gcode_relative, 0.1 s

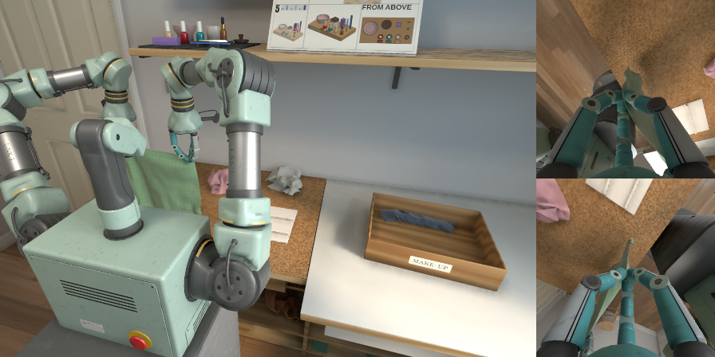R 392 65 304, 10 5 -99, -100 2 -10, 0, tips 0 -7 147, 6 5 148, -5 6 147. L 391 298 305, -1 13 -99, 100 3 -1, 0, tips 0 5 148, 5 -7 147, -6 -8 148. Base. Camera -332 -365 666, 85 22 -47, 25 -97 1

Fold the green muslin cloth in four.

T1 G91 G1 X0.0 Y0.0 Z0.0 A0.0 B0.0 C0.0 S3.3
T2 G91 G1 X0.0 Y0.0 Z0.0 A0.0 B0.0 C0.0 S4.5
